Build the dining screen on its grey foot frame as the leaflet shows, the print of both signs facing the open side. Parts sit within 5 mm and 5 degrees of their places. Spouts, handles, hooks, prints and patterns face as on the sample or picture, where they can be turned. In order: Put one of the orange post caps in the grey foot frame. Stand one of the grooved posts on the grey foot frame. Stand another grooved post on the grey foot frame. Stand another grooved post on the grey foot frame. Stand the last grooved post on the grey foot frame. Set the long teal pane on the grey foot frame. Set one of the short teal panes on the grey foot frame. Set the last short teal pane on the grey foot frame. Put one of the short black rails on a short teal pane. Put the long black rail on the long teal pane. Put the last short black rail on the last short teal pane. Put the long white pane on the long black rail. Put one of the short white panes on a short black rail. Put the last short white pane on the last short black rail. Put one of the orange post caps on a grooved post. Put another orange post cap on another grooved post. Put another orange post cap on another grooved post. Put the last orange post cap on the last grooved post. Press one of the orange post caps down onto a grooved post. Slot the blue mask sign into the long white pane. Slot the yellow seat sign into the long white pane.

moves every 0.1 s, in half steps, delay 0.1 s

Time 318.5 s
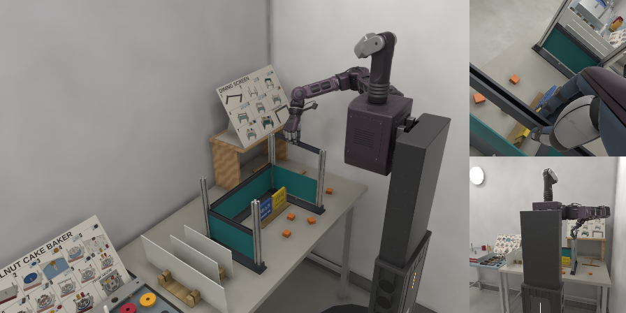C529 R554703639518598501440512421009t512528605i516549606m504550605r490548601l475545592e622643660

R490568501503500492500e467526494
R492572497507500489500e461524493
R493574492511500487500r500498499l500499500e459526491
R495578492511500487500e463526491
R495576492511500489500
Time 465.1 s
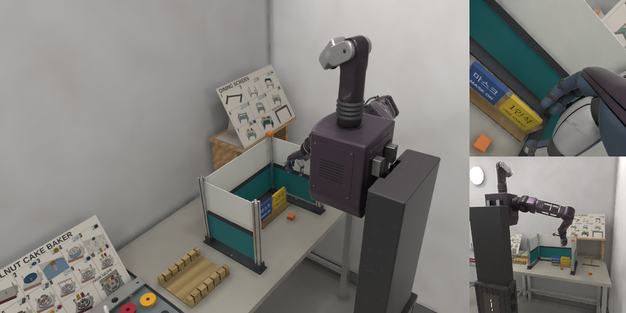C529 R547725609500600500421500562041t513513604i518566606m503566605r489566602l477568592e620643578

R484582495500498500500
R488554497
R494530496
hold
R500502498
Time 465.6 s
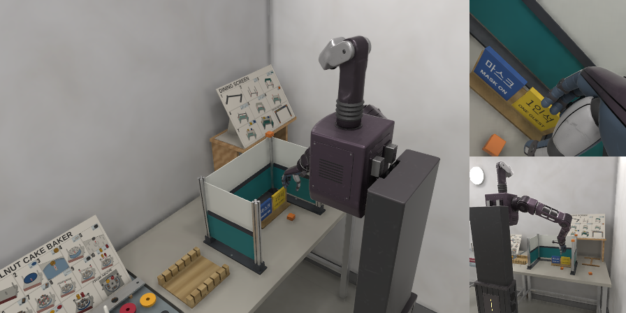C529 R544741608500600500421500561041t513513604i518566606m503566605r489566602l477568592e612655577

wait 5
R500498498
hold
hold
R500504498
R500516498e500516500
R500534498e500534500
R498550498e500548500
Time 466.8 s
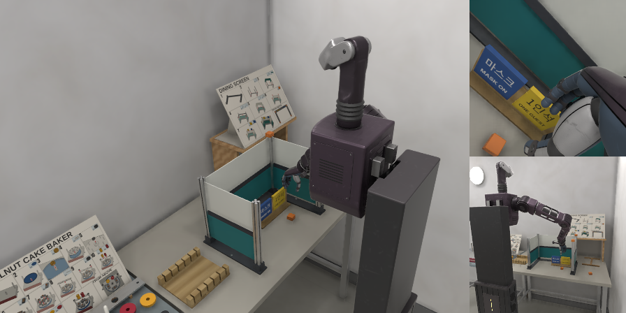C529 R544742608500600500421500561041t513513604i518566606m503566605r489566602l477568592e612656577

R498556498e498554498
R498556498e498554498
R500548498e500548500
R500538498e502542502
R500522498e506528502
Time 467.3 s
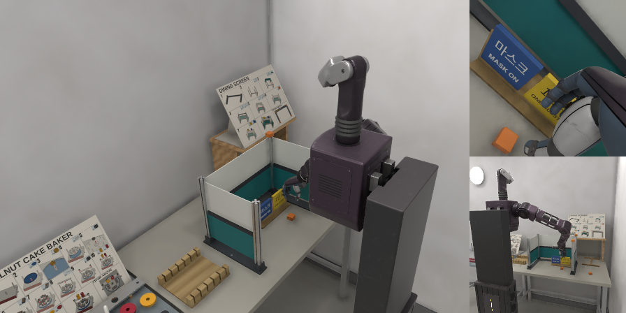C529 R544755608500600500421500561041t513513604i518566606m503566605r489566602l477568592e611669577

Re504512502
hold
hold
hold
hold
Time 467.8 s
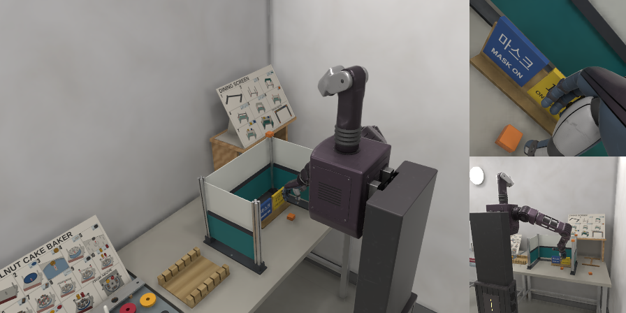C529 R544758608500600500421500561041t513513604i518566606m503566605r489566602l477568592e612672577

R500512498
R498526498
R498546498502500500500
R498558496
R500554496
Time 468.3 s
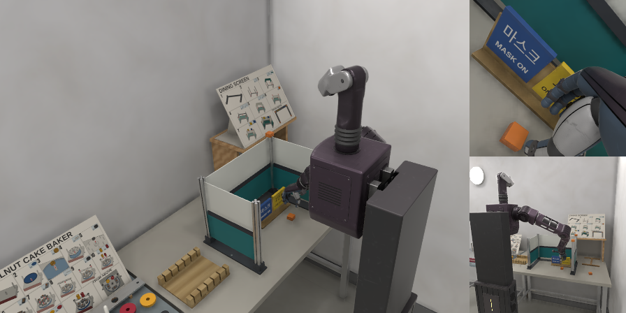C529 R544764608500600500421500561041t513513604i518566606m503566605r489566602l477568592e610676576

R498538498
R500520498
hold
hold
hold
R498510500
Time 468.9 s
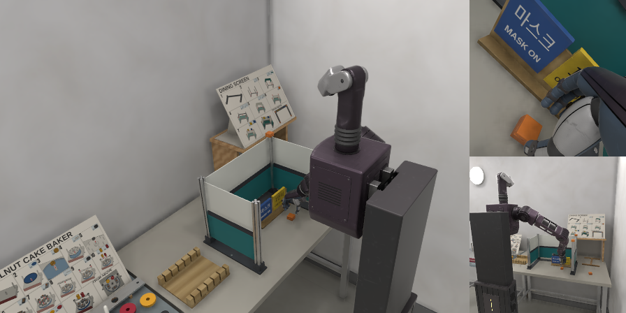C529 R544771608500600501421499561041t513513604i518566606m503566605r489566602l477568592e607682574

R498524502
R498536500
R500540500
R500536498
R500530500
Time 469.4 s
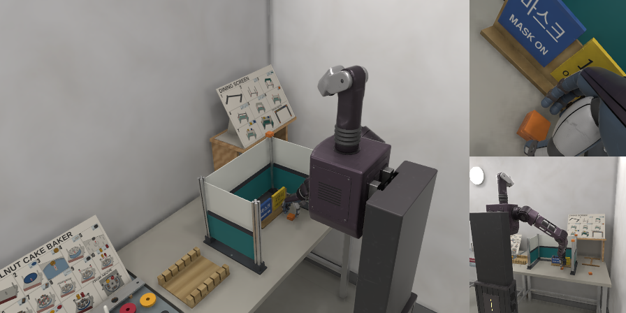C529 R544777609500600501421499561041t513513604i518566606m503566605r489566602l477568592e604686573

R500516498
R498506498
hold
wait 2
Rt500505500i500494499m500496500r500495500l500495500
hold
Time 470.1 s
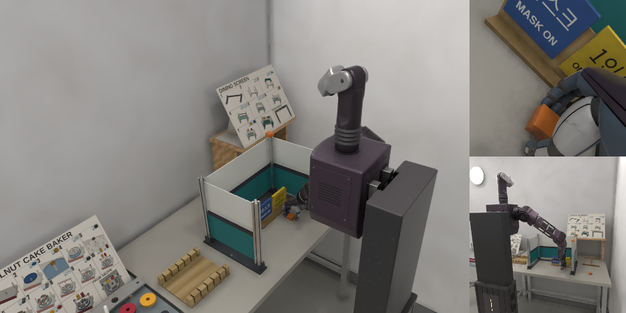C529 R544781609500600501421499561041t513513604i518566606m503566605r489566602l477568592e601688571

Ri500494499m500496500r500495500l500495500
Rt500504500i500496500m500496500r500495500l500495500
Ri500496500m500496500r500495500l500495500
Rt500504500m500496500r500495500l500495500
Rt500499500m500496500r500495500l500495500
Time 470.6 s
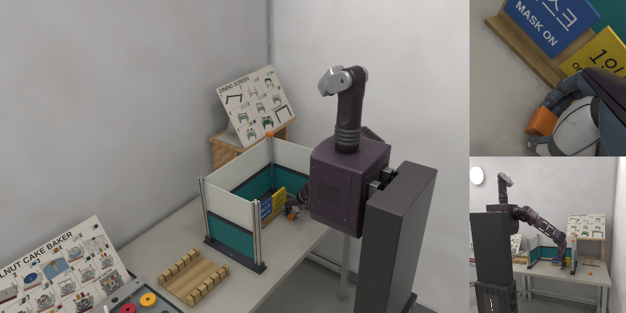C529 R544781609500600501421499561028t513518604i518559605m503560605r489558602l477560592e601688571

Ri500501500m500498500r500495500l500495500
Rt500506499i500498500m500500499r500499500l500499500
Rt501513497i500496499m500500499
Rt501517496i500493498m500498499
Rt501514497m500496499
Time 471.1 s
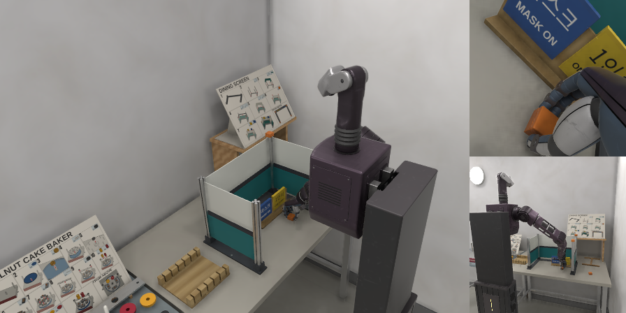C529 R544781609500600501421499561026t513520604i518558605m503559605r489554602l476555592e601688571

Ri499491498m500495499r500499500l500499500
Rt501512497m500494499
hold
hold
R500490498
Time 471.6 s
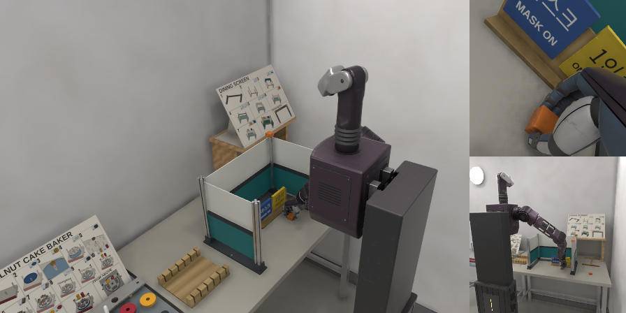C529 R544781609500600501421499561024t513521604i517558605m503559605r489553602l476555592e601688571

R500482498
R498468498
R498458498
R498460498
R500472498
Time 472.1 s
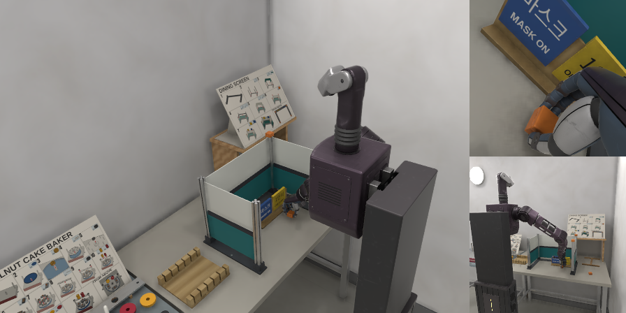C529 R543776609500600501421499561024t513521604i517558605m503558605r489553602l476555592e604685573

R500486498
hold
hold
hold
R493490492
R487478481t500512497
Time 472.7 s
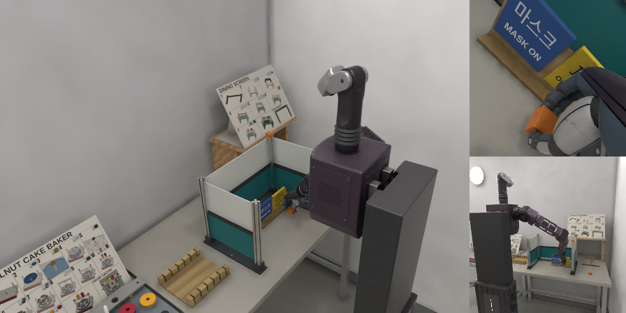C529 R543772609500600501421499561024t513521604i517558605m503558605r489553602l476555592e606683574

R475458464498500502500
R464444449498500504500
R455430439500502506500e519478507
R451422432500502506500e515480507
R451418430500502506500
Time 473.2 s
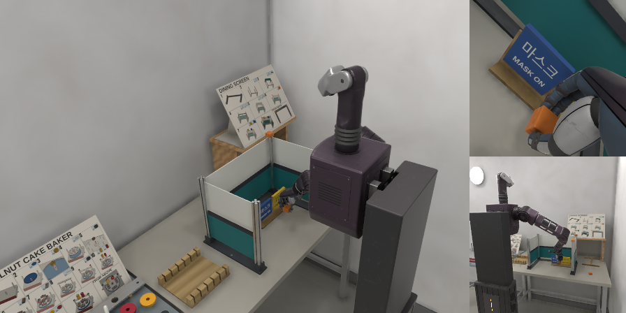C529 R537762600497600500421498561024t513521604i517558605m503558605r489553602l476555592e610680574

R449418430498500506500
R449418430498500506500
R449418430498500506500
R449418430498502506500
R445416432498502506500
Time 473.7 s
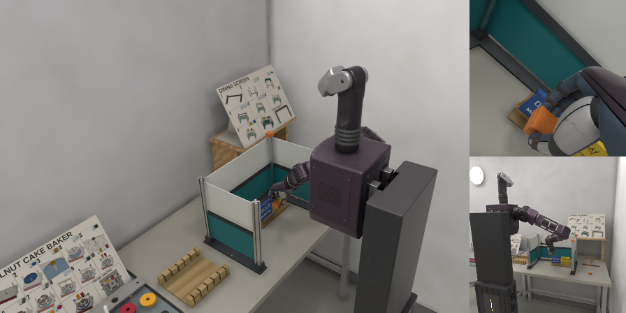C529 R524742584492600500422494562024t512521604i517558605m503558605r489553602l476555592e610678576

R445416434500502506500
R441416438500500506500e444510508
R439416442498500506500e434508509
R436414451498500506500e423504510
R433416461498502506500e413478523
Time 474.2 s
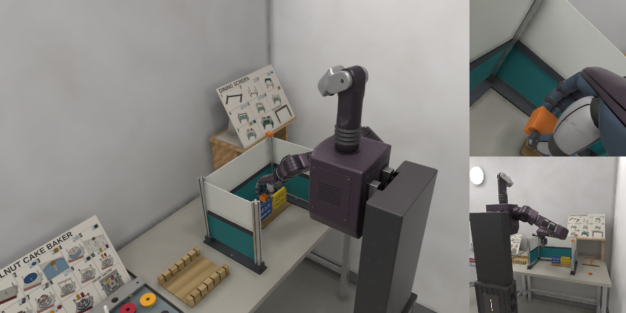C529 R511721569487599500423490563024t512521604i517558605m503558605r489553602l476555592e598680577

R432420471500502506500e407430541
R421424488500502506500e403402543
R412436505500502506500e410406529
R401448518498502506500e417418514
R394458528498502506500e420434502
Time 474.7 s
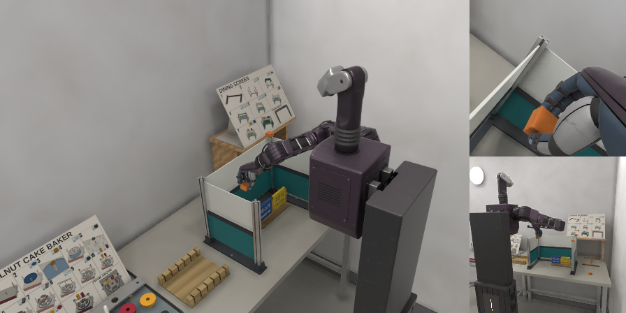C529 R492703564482598500425486565024t512521604i517558605m503558605r489553602l476555592e576666585

R392470536500502506500e425456492
R393482540501500508500e431480483
R399490542501500508500e436494479
R409494541501500508500e442506476
R428498532500502506500e454512477
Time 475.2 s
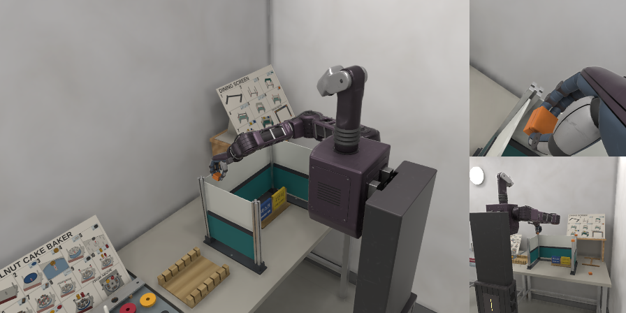C529 R467696573477597500426483565024t512521604i517558605m503558605r489553602l476555592e558656583

R453500520
R477500510
hold
R500500498
hold
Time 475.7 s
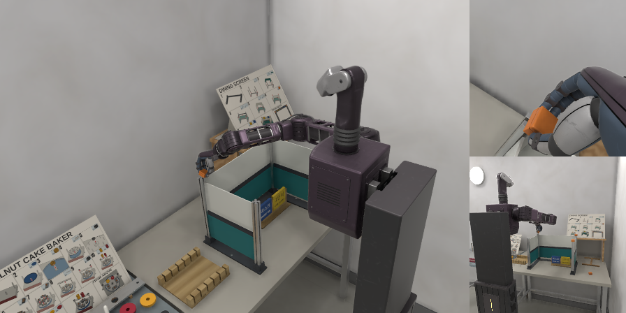C529 R456696578475597500427481566024t512521604i517558605m503558605r489553602l476555592e550657579

hold
R498498498
R496498500502500502500
R492496503504500504500
R492498503
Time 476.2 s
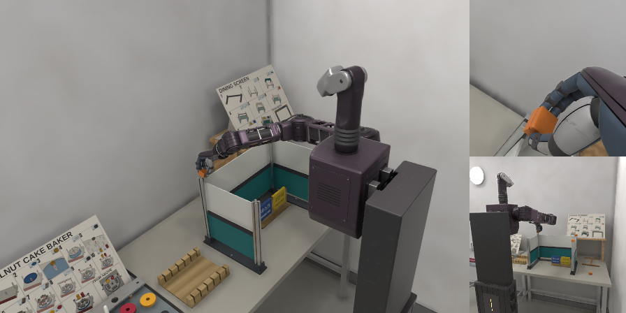C529 R455696579474597500427481566024t512521604i517558605m503558605r489553602l476555592e550657579

R496504500
R500510496t499512497i501492498m501495498
R500512496
R500510496
R498508496
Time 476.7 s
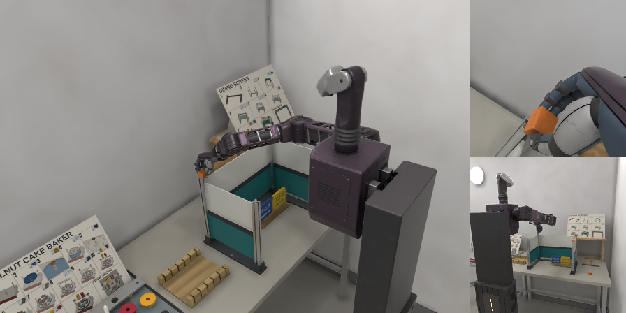C529 R454698579473596502428479566024t511521604i518558605m504559605r489553602l476555592e550658579

R496504496
R494502496t502512497
R492500495
R492502495502500494500
R492502497503500484500
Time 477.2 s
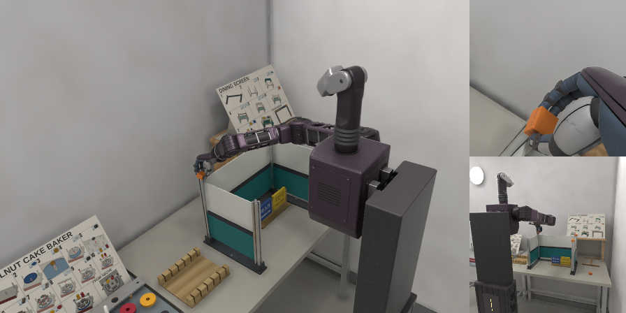C529 R453699579474596501428479566024t511521604i519558605m504559605r489553602l476555592e548659578

R494504496502500478500
R494504494502498476500t503512497i499492498m499494498
R496506496502498478500
R498510498502500480500
R498512498501500482500
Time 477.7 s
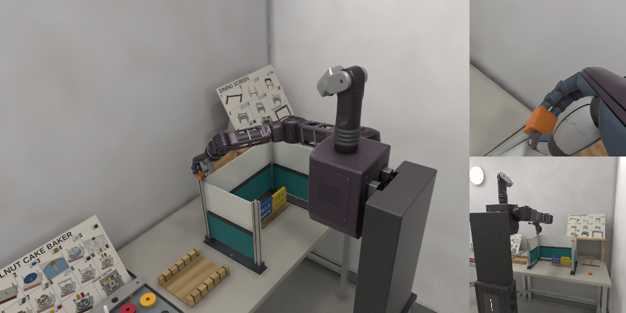C529 R452700579491600503424491565024t513521604i518558605m503558605r489553602l476555592e542656575

hold
hold
hold
hold
R502504496t500513497m501496499
R502504494
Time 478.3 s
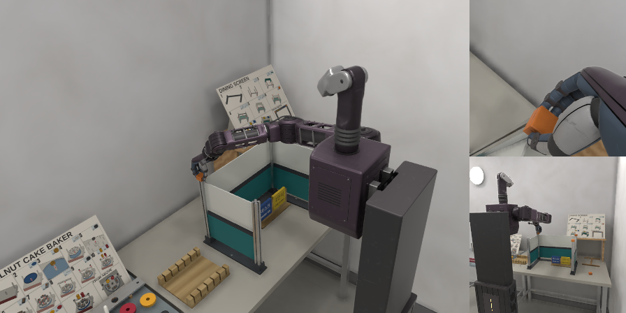C529 R452701579497600503424496565024t513521604i518558605m503558604r489553602l476555592e538655573

R502504494
R504502494
hold
R504502494
R504502496
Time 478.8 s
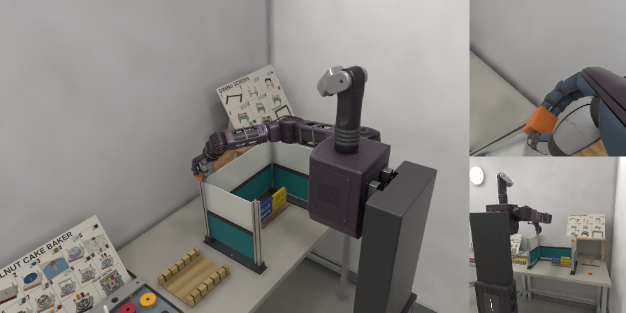C529 R452701578497600503424496565024t513521604i518558605m504558604r489553602l476555592e539655573

R504502496
R504502496
hold
R504502496
hold
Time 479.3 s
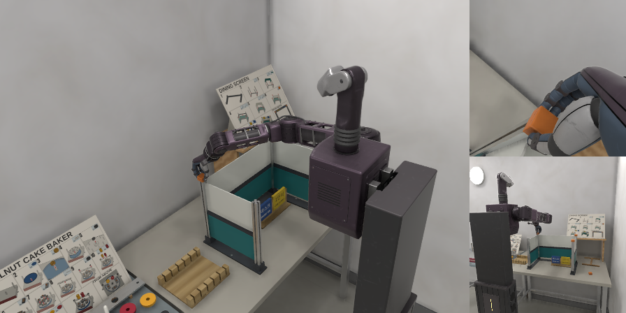C529 R453701578497600503424496565024t513521604i518558605m504558604r489553602l476555592e539655573

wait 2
Rt500506499i500496499m500498500
Rt501500500i500499500m500499500
Rt500498500i500502500m500502500r500502500l500502500
Rt500496500i500504500m500504500r500505500l500505500
Rt500494500i500507500m500507500r500509500l500511500
Rr500510500l500511500
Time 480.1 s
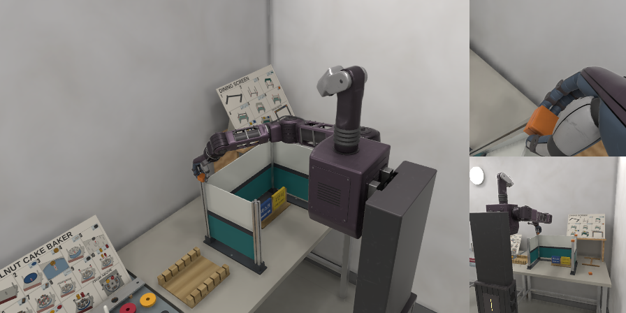C529 R453701578497600503424496565031t513517604i518561605m504561604r489556602l476558592e540655573

Rt500497500i500503500
Rm500501501r500504500
hold
hold
R500486496
R504474496
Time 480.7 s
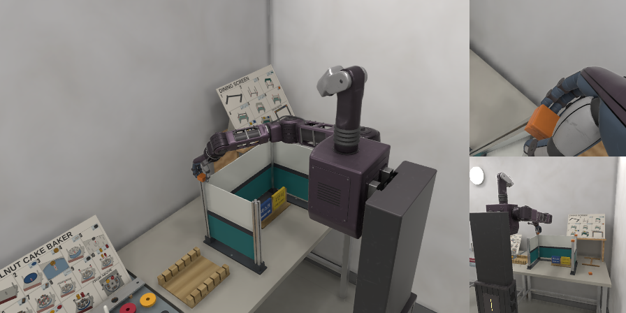C529 R453701578497600503424496565039t513513604i518565605m504565605r489565602l476567592e540655573

R517466485498500498500e507470512
R532470475496502496500e517458519
R530490476496502496500
R519514485
R505526492498500498500
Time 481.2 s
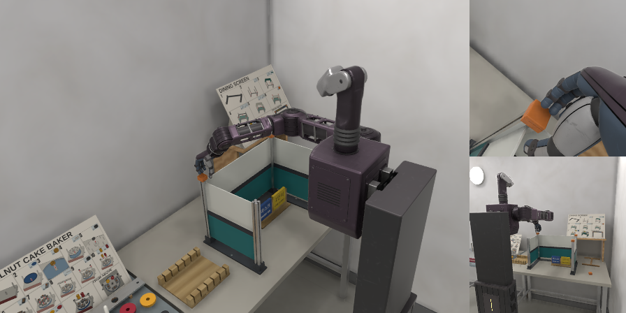C529 R458696575499600501424498565039t513513604i518565605m504565606r489565602l476568592e542649576

R500526496
R500530498
R500536498
R500536498
R502538498i500501501m500502501
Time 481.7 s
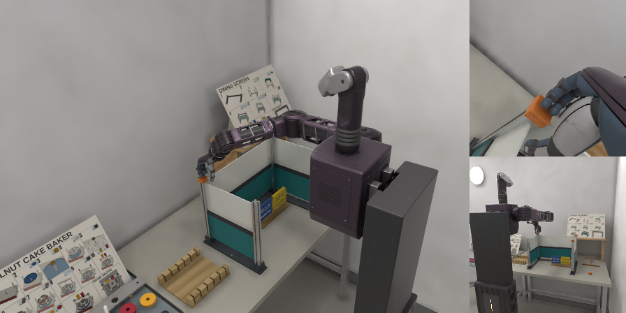C529 R458699574497600501424497565038t513513604i518564605m504564604r489565602l476568592e543651576

hold
R500538500i499501502m499502502
hold
hold
Rm500501502
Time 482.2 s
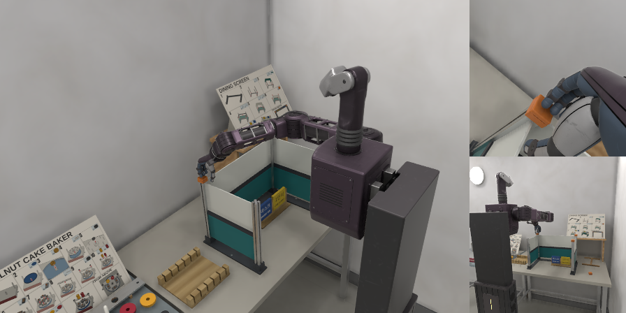C529 R458699574495600502424495565040t513513604i517566605m503566605r489565602l476568592e543652576

Ri501500501
R500534500t499499500i501501501m501501502r500501500l501501500
R500526500
R500510500
R498488500e496476500
R498472500e494466500
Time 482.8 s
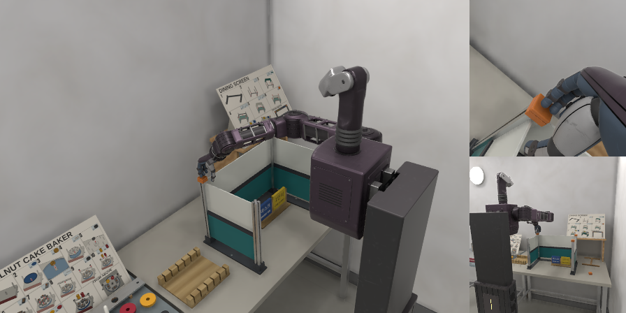C529 R459698574497600501424497565042t512512604i518567606m504567606r489566602l477569592e543651576

R498464498i500500499e494458500
R502472494i500499499m500499499
hold
R502494496m500499499
hold
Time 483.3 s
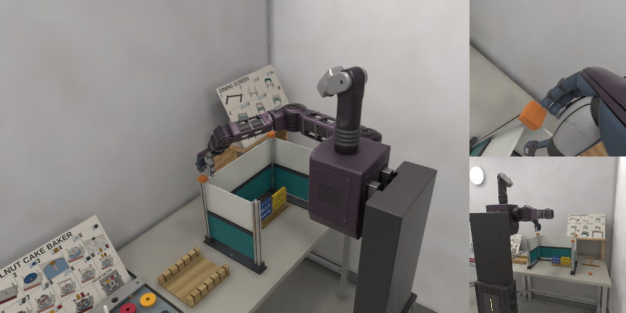C529 R459693574499600500424499565041t512512604i518566606m504566606r489566602l477569592e543645577

R500500498
B500499500
B500494500
B500484500
B500473501
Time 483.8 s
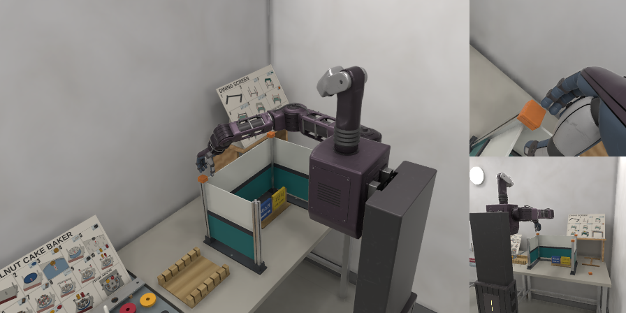C529 R459693575500600500424500565041t512512604i518566606m504566606r489566602l477569592e543645577

B500462501
B500453501
B500446501
B500442501
B500441501
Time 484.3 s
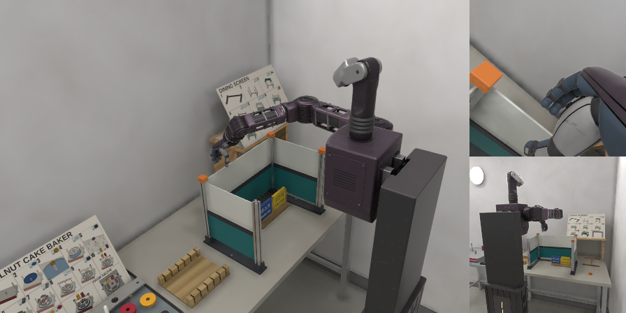C529 R474693592500600500424500565041t512512604i518566606m504566606r489566602l477569592e557645593

B500442501
B500444501
B500450500
B501458500
B501467500
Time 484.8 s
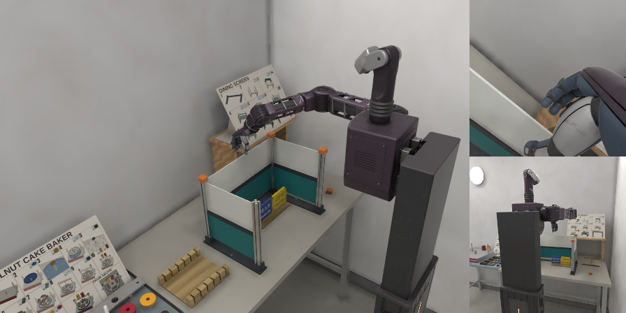C529 R494693614499600500424500565041t512512604i518566606m504566606r489566602l477569592e576645614

B500479501
B499490501
hold
hold
hold
